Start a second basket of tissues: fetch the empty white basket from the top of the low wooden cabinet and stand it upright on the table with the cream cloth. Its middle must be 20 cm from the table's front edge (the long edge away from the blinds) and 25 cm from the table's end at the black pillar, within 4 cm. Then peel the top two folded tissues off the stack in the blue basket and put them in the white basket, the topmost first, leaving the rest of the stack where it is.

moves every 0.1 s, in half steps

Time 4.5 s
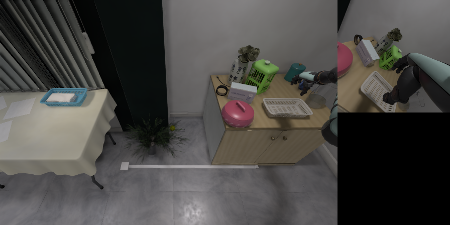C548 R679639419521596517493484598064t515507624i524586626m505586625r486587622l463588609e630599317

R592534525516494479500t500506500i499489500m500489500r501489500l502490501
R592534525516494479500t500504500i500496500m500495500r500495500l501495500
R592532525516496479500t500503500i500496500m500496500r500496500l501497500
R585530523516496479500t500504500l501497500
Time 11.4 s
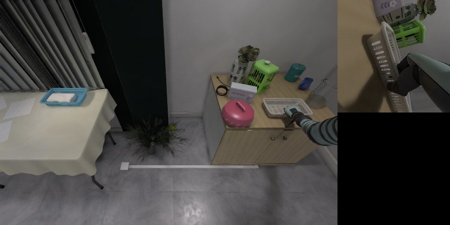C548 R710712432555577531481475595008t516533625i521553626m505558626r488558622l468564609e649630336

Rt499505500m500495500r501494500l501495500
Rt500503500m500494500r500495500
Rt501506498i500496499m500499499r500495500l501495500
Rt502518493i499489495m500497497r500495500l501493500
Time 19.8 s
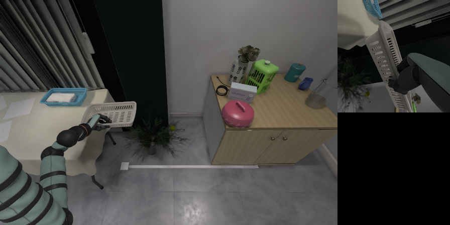C548 R400665382555577533479474594000t515538624i521550625m505550623r489548622l472548609e396643265

B496569499
B496567499
B496565499
B496563499
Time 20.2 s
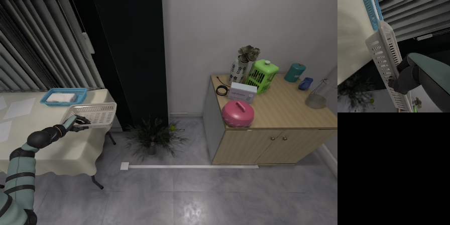C548 R370665381555577533479474594000t515538624i521550625m505550623r489548622l472548609e366643264

B497561500
B497559500
B497557499
B497555499
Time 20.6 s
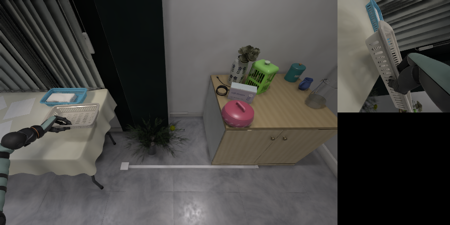C548 R344665381555577533479474594000t515538624i521550625m505550623r489548622l472548609e340643264

B497552500
B497549500
B497546499
B497543499
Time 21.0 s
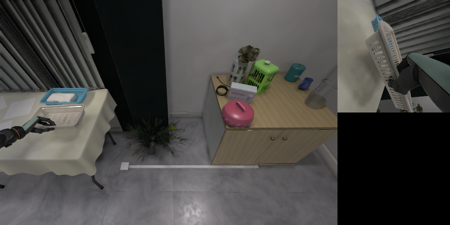C548 R322665380555577533479474594000t515538624i521550625m505550623r489548622l472548609e318643263

B498540500
B498536500
B498533500
B498530500
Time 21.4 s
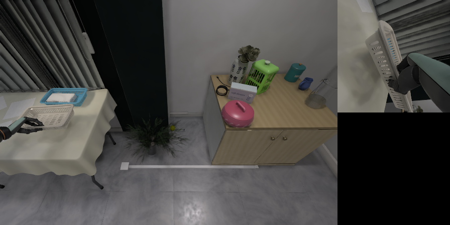C548 R306665380555577533479474594000t515538624i521550625m505550623r489548622l472548609e301643263

B499527500
B499523499
B499520499
B499516500
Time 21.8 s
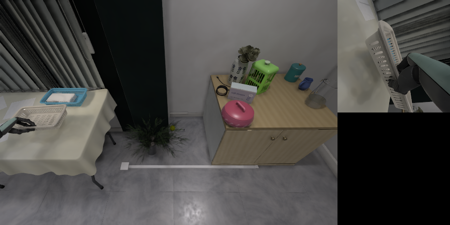C548 R296665380555577533479474594000t515538624i521550625m505550623r489548622l472548609e291643263

B499512500
B499508500
Rt503526489 B500505500
hold
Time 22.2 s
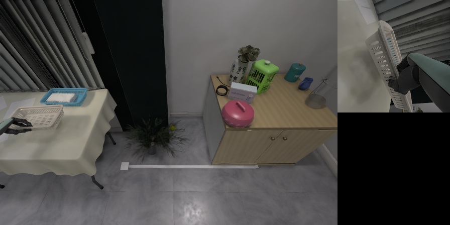C548 R292665380555577533479474594000t515538624i521550625m505550623r489548622l472548609e287643263

hold
hold
hold
hold
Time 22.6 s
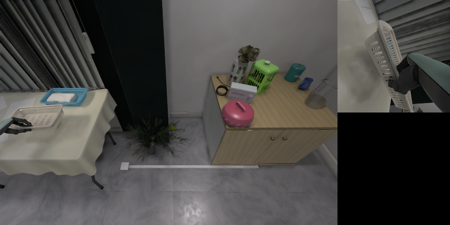C548 R292665380555577533479474594000t515538624i521549625m505550623r489548622l472548609e287643263

R511518498500502500500
R522538495
R530558491500504500500
R530570491499504502500
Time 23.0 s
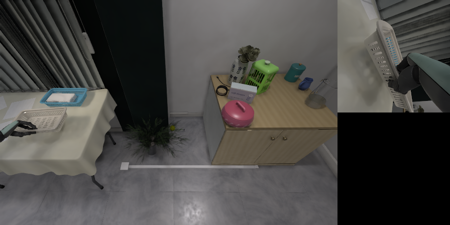C548 R296672379556577531482475595000t515538624i521549625m505550623r489548622l472548609e284642259

R521566494
R509556497m500498499
R503536499
R500520500t502520492i499484493r500495497
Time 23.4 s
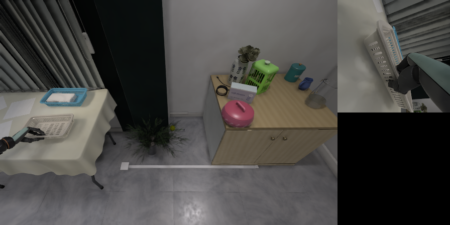C548 R299685378556577530482475595000t515538624i521549625m505550623r489548622l472548609e281641256

Rt501507498i500495498m500499500r500498499
R500502500500502500500t500499500i500500499m500500499r500501500
Ri500501500m500501500l500501500
Rr500501500l500502500
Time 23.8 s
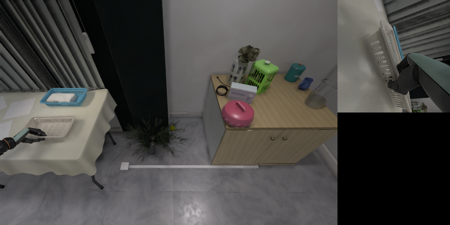C548 R299686378556577530483475595000t515536624i521551625m505551623r489549622l472549609e281641257

Rt500499500i500501500m500501500
Rt500497500i500503500m500503500r500503500l499504500
Rt500493499i501508499m500508500r499507500l499506500
Rt500491499i501513499m500512501r499513500l497517501
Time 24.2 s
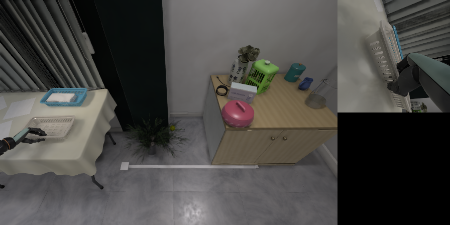C548 R299686378556577530483475595010t515531624i521556625m505556624r489554622l470554609e281641257

Rt500490500i501514500m500513501r499516500l496517500
Rt500492501i501512501m500512502r499510499l498512500
Rt500496501r499509500l499506499
Rl499504500
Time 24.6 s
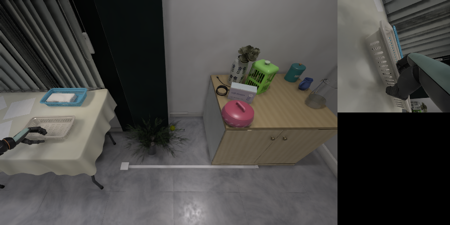C548 R299686378556577530483475595033t515522625i523570626m505570626r487569622l467570609e281641257

Rm500501500
Rl500501500
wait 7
R501478496t500498500i500503500m500503500r500503500l499503500
R501454491500498500500t500494500i501506500m500507500r499506500l499506500
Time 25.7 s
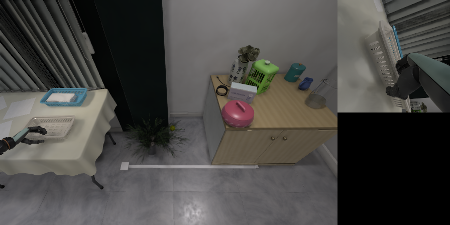C548 R299684378556577530483475595034t515522625i523571626m505571626r487572622l467572609e282641256

R500432493t500494500i501507500m500507500r499507500l499507500
R497424505499502504500l499504500
R492436545495504511500i500502500r500502500
R487458580492504516500
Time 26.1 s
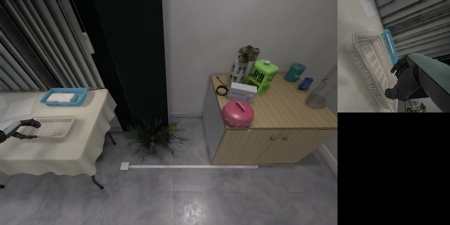C548 R298670380553580529485476596046t515516625i523578626m505578626r486578622l465578609e281643261

R487468599493504517500
R488476598492504519500
R486482597492504519500
R484488600492504519500
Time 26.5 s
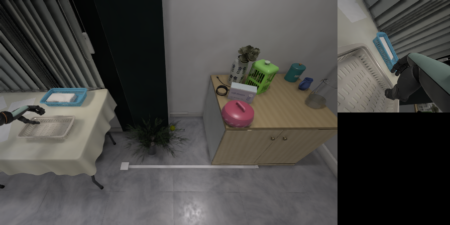C548 R295664402542588523490480597047t515516625i523578626m505578626r486578622l465578609e275647289

R486494601492506519500
R487500599492506519500
R485506598492504519500
R486510597492504519500
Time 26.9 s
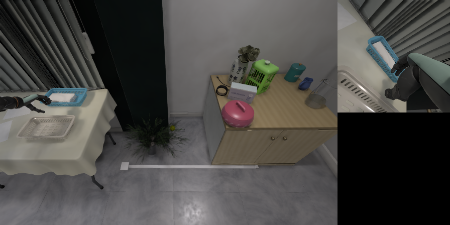C548 R291665423530594515497485599047t515516625i523578626m505578626r486578622l465578609e274644313

R488512598494504520500
R487514599494504520500
R486516597492504519500
R484516597494504520500
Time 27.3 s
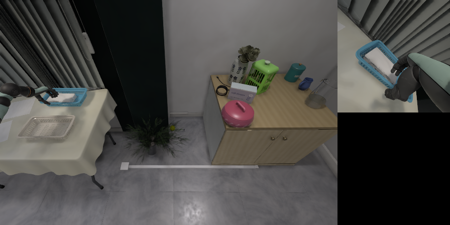C548 R288668445516598508502491600047t515516625i523578626m505578626r486578622l465578609e276636334

R485516595494504520500
R486516589494504520500
R489512574496502517500
R492512555498502511500
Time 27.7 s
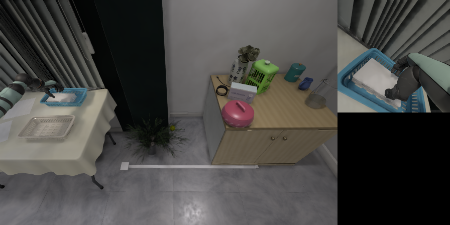C548 R285671464503600503506497600047t515516625i523578626m505578626r486578622l465578609e279623353

R494508527498502506500
R496504507501500503500
R499504497
R501502498
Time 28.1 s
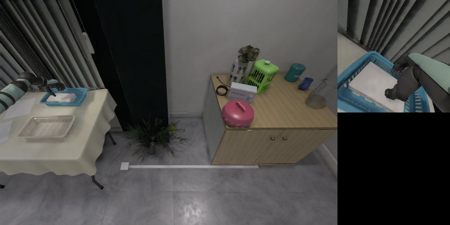C548 R285672467500600502507498600047t515516625i523578626m505578626r486578622l465578609e280619357

hold
R499504502
R499510502
R499512502
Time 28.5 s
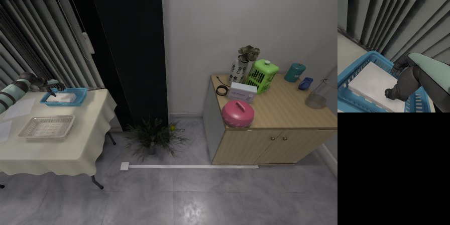C548 R284673468500600502507498600047t515516625i523578626m505578626r486578622l465578609e280618357

R501510503
R501512503
R501510503
R501510503
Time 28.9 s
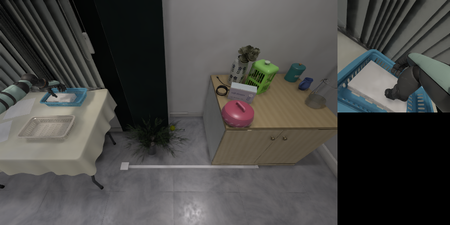C548 R285675468500600502507498600047t515516625i523578626m505578626r486578622l465578609e280618358

R501512503
R501512503
R500512500
R500510500
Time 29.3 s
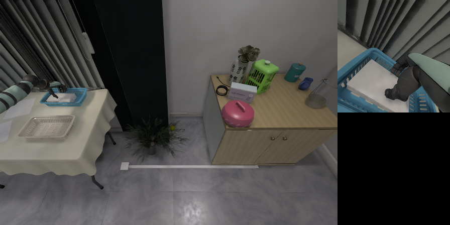C548 R285678469500600502507498600047t515516625i523578626m505578626r486578622l465578609e280617358

R499512502
R501512503
R501510503502502501500
R501510503
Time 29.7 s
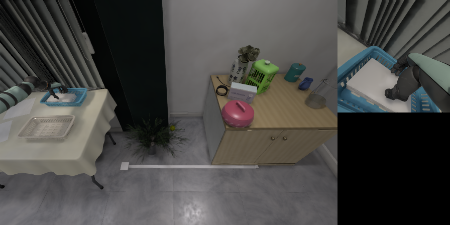C548 R285680469500600502507498600047t515516625i523578626m505578626r486578622l465578609e280616359

R501510503
R501510503
R500510500
R500510500
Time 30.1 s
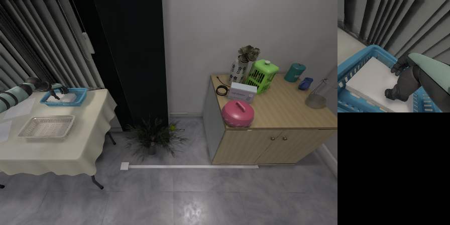C548 R285682470500600503507497600047t515516625i523578626m505578625r486578622l465578609e280615360

R500510500
R501498498
hold
hold
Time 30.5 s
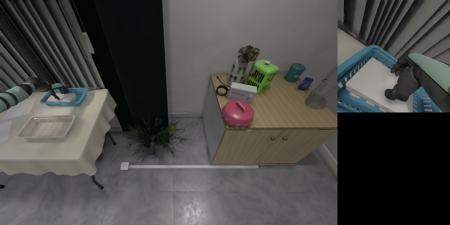C548 R285682470500600503507498600047t515516625i523578626m505578625r486578622l465578609e281615360

hold
hold
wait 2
R500498500
R500494500498500499500t500503500i500498500m500498500r500498500l500499500
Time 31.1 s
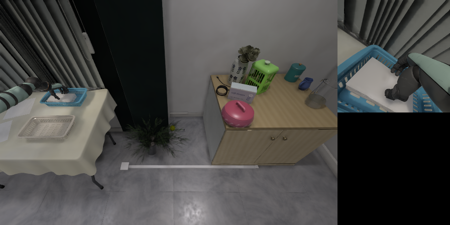C548 R285682470500600502507498600047t515516625i523578626m505578625r486578622l465578609e281615360

Rt500506500i499495500m500495500r500495500l501495500
Rm500495500r500495500
Rt501512498i500494499m500497499r501494500l501494500
Rt502523494i499488497m500494498r501494500l501494500
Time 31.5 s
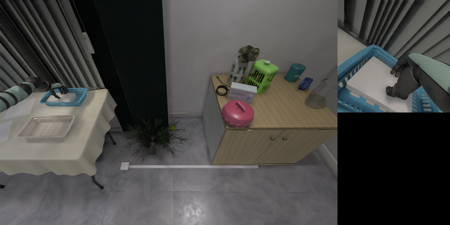C548 R285681470500600502507498600031t515526624i523571625m505573625r487572622l467572609e280615360

Rt503532489i499483495m500491497r500495500
Ri499486496m500491498r500495500l501496500
Rt498486505i501507503m500503502r500498500l500499500
Ri501508504m500502503l500499500
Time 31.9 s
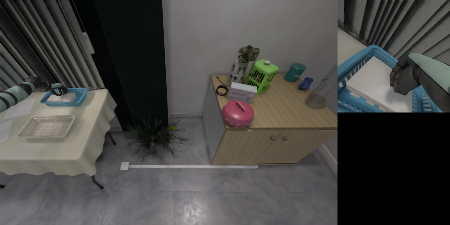C548 R285681470500600502507498600010t516540621i522563624m505567624r487567622l468568609e280615360

Rm500501502
hold
hold
R500498500
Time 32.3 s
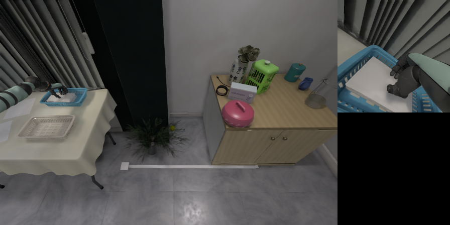C548 R285681470500600502507498600024t515527624i522567626m505566625r487567622l468568609e280615360

hold
hold
R501498503
R499494504t500499500i500501500m500502500r500501500l500501500
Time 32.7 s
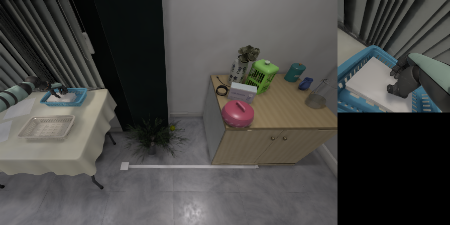C548 R285681470500600502507498600024t515527624i522567626m505566625r487567622l468568609e280614360

R501494506t500495500i500504500m500505500r500505500l499505500
R499500504t500492500i501508500m500508500r499508500l498508500
R501506503t500490500i501510500m500510500r499510500l498509500
R500508500m500507500
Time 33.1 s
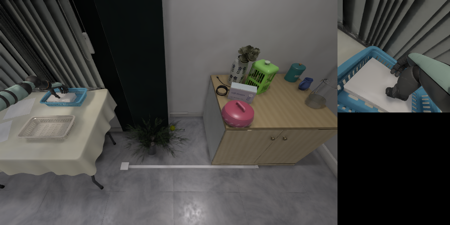C548 R285681471500600502507498600042t515519624i523576626m505576625r487576622l466576610e280613362

Rl499503500
R500504500
Rt501504500i500498500m500498500r500498500l500499500
R500500500t500505500i500495500m500495500r500495500l501496500
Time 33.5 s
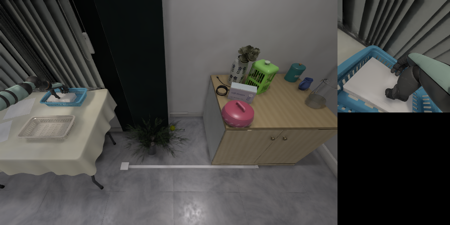C548 R285681471500600502507498600043t515518624i523577626m505577625r487577622l466577610e280613362

Rm500495500r500495500
Rt500505500m500499500r501494500l501495500
Rt501515497i499493499m500497499r500495500l501495500
Rt502521495i499490498m500495499r500495500l501495500
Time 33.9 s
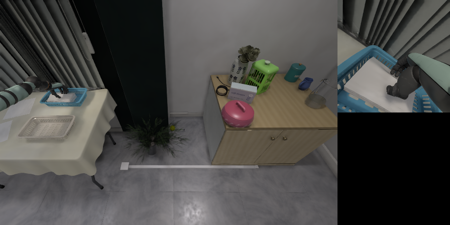C548 R285682471500600502507498600027t515529623i523570625m505572625r487570622l467571610e280613362

Rt502520494i499489497m500493498r500496500l501496500
Rt502520493i499488497m500492498r500496500l501496500
Rt501512496m500493499r500496500l501496500
Rt500504500i500496500r500496500l501496500
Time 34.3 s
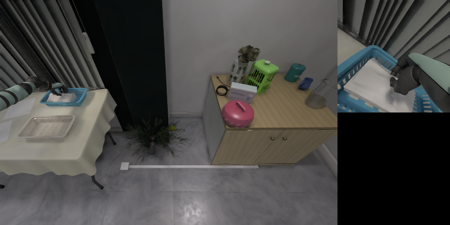C548 R285682471500600502507498600000t517547618i522560623m505563623r488565622l468566610e280613362

Rt500499502i500497500r500496500l501496500
Rt500496503i500498501m500499501r500496500l501496500
Rt499494502i500499500r500496500l501496500
Rt499494502r500496500l501496500
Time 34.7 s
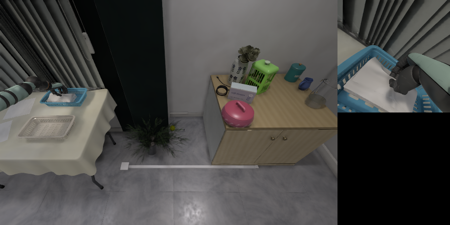C548 R285682471500600502507498600003t516542621i522559624m505562624r488560622l469561610e280613362

Rt499495502i500501501
Rt500495502i500502501m500500501
Ri500502501
Rt500497501r500499500l500499500
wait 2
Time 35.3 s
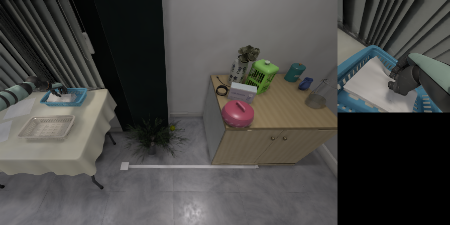C548 R285682471500600502507498600010t516536623i522561625m505562625r488558622l470558610e280613362

Rt500498501
Rr500499500
hold
Rl500499500
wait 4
R500496500
R500492500
